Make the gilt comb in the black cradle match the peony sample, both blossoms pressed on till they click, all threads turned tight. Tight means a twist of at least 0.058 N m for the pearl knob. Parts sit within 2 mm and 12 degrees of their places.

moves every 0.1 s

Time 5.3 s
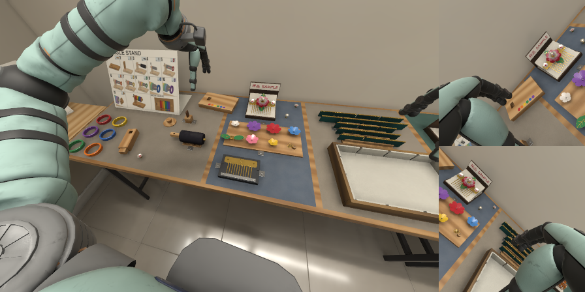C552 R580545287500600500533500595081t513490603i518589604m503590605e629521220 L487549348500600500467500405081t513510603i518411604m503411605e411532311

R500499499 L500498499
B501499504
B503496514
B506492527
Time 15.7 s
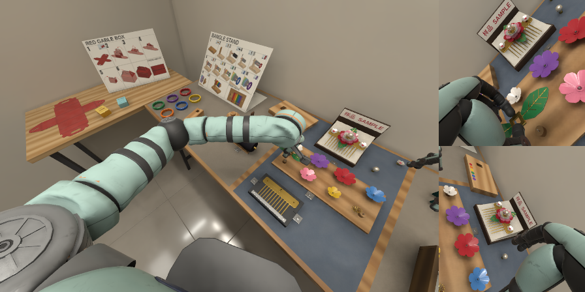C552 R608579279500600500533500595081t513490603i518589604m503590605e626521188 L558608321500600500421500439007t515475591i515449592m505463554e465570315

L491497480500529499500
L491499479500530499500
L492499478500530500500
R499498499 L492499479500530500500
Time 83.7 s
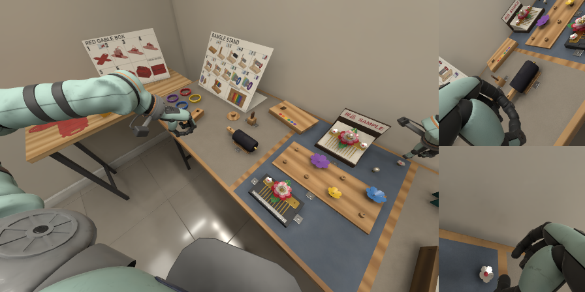C552 R664616317500600499599501510016t514519590i514559592m505537562e622541248 L469582327501600500414501450000t514467590i517458591m506463557e383531283

R500519500 L462487512500499501500i500502499
R500512499 L470490509
R499506499 L481497505
L491502502
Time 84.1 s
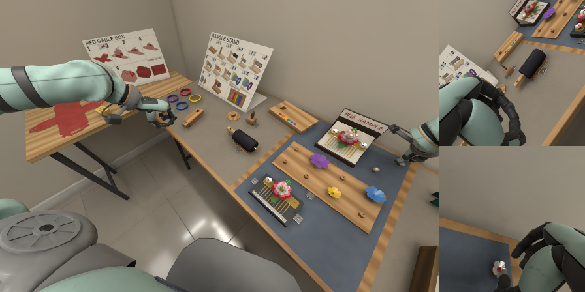C552 R664622317500600500600500510016t514519590i514559592m505537562e621546250 L456579332500600500414500449000t514467590i517458591m506463557e382521273

R500498499 L496503500
hold
hold
hold
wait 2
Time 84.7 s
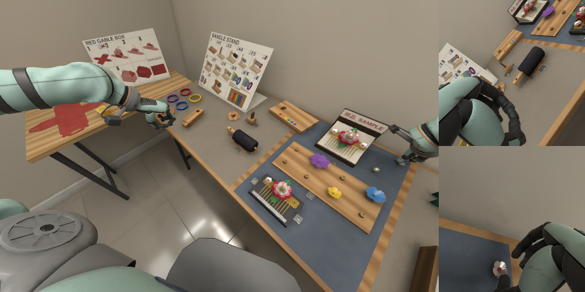C552 R664622317500600500599500510016t514519590i514559592m505537562e621546250 L455580332500600500414500449000t514467590i517458591m506463557e382521273

L501499498
Li500501499
L500498498
hold
hold
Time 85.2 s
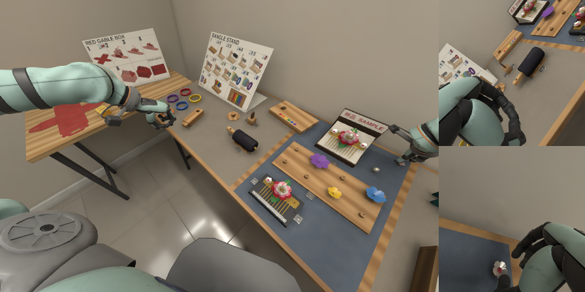C552 R664622317500600500599500510016t514519590i514559592m505537562e621546250 L456580332500600500414500449000t514467590i517458591m506463557e382521273

R500502499
R500505499
R500508499
R499510499
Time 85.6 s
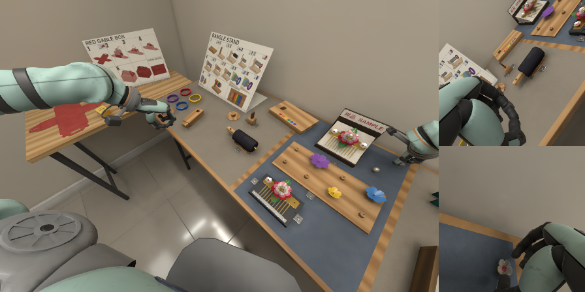C552 R665626317500600500600500510016t514519590i514559592m505537562e621547250 L456580332500600500414500449000t514467590i517458591m506463557e382521273

R499508499
R500505499
hold
hold
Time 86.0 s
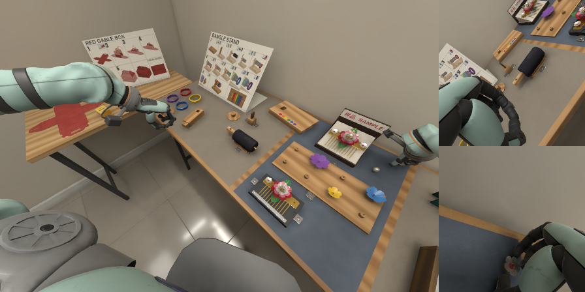C552 R665628317500600500599500510016t514519590i514559592m505537562e620550251 L456580332500600500414500449000t514467590i517458591m506463557e382521273

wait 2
Rt500503500i500497499
Rt500505500i501494499
Ri501495500
Ri500495500
Rt500502500i500495500
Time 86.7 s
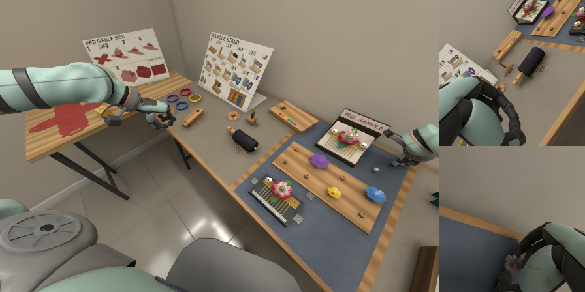C552 R665628317500600500599500510009t514524590i515554592m505537562e620550251 L456580332500600500414500449000t514467590i517458591m506463557e382521273

Ri500495500
Rt500502500i500495500
Rt500499500i500499500
Rt500501499i500498498m500500499 Li500502499
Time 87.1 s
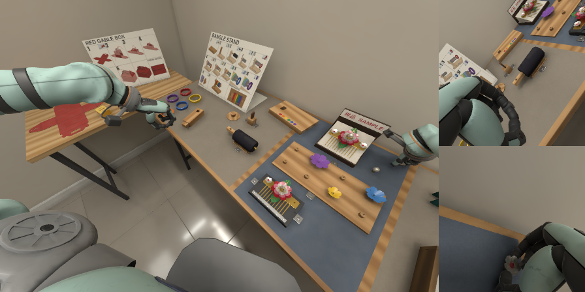C552 R665628317500600500599500510007t514524591i515550592m505537562e620550251 L456580332500600500414500449000t514467590i517458591m506463557e382521273

Rt501502499m500500497
Rt501504499i501497499
Rm500500497
Ri500498500m500500497
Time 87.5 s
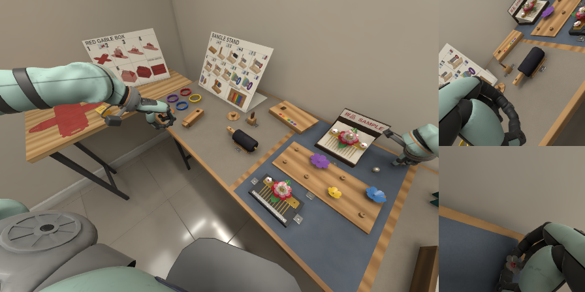C552 R665628317500600500599500510004t515526590i516549591m505537559e620550251 L456580332500600500414500449000t514467590i517458591m506463557e382521273

Ri500497499
Rt500502499m500500498
R499498499
R499492499t500503499i500497499
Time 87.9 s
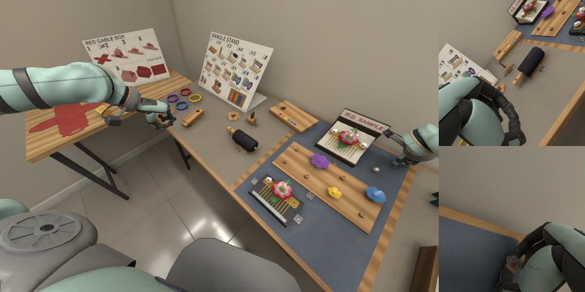C552 R664628317500600500599500510003t515527590i515548591m505537556e620550251 L456580332500600500414500449000t514467590i517458591m506463557e382521273

R500484499
R500476498
R499470499 Li500501499
R499467499
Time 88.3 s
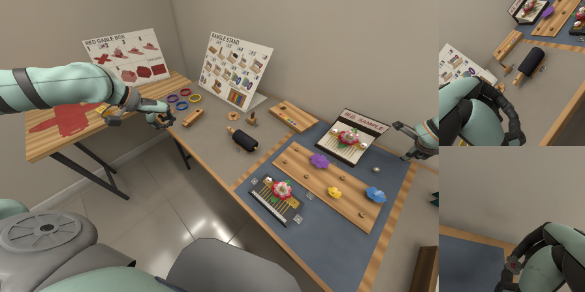C552 R664617317500600500599500510003t514527590i515547591m505537556e621543249 L456580332500600500414500449000t514467590i517458591m506463557e382521273

R499467499
R500467498
R497468498500502500500
R484474494500509500500
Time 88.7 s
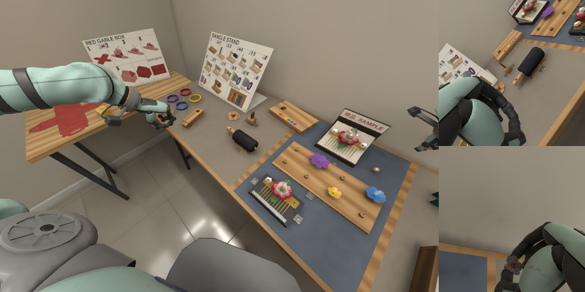C552 R664605317500600500600500509003t514527590i515547591m505537556e622535246 L456580332500600500414500449000t514467590i516458591m506463557e382521273

R470481489500518500500
R458489486500524500500
R451496484499528501500
R448499483499530501500
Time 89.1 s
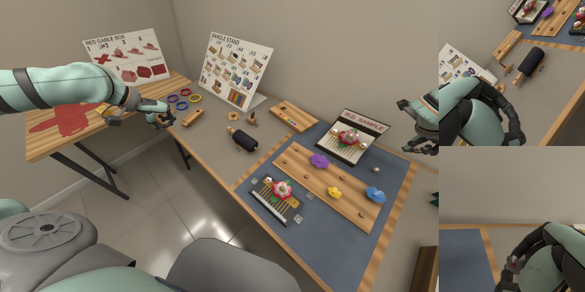C552 R645600311500600501596500471003t514527590i515547591m505537556e620528248 L456580332500600500414500449000t514467590i516458591m506463557e382521273

R447499483499531500500
R448499482499531500500
R448500482499530501500
R447500482500530501500
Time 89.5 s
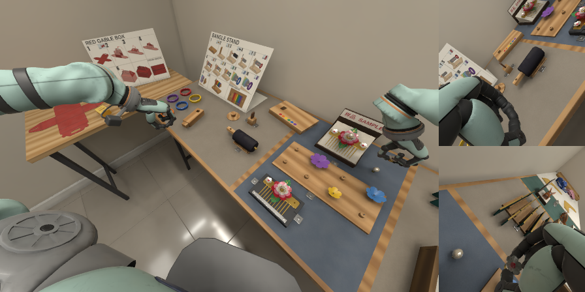C552 R622600304501600501573500432003t514527590i515547591m505537556e615525253 L456580332500600500414500449000t514467590i516458591m506463557e382521273

R447499483500531501500
R448499483499531501500
R448500482499530501500
R448500482499530501500
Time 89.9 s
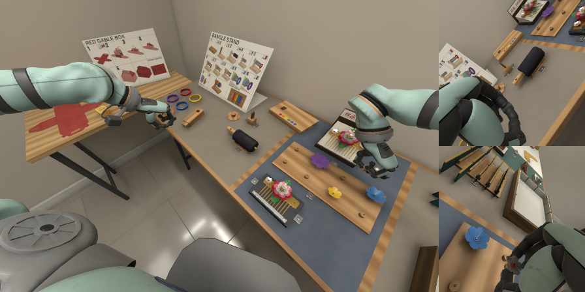C552 R599600297501600501536500407003t514527590i515547591m505537556e613527256 L456580332500600500414500449000t514467590i516458591m506463557e382521273

R448500482499530501500
R448500482500531501500
R448500482500531501500e504523501
R448500482500531502500
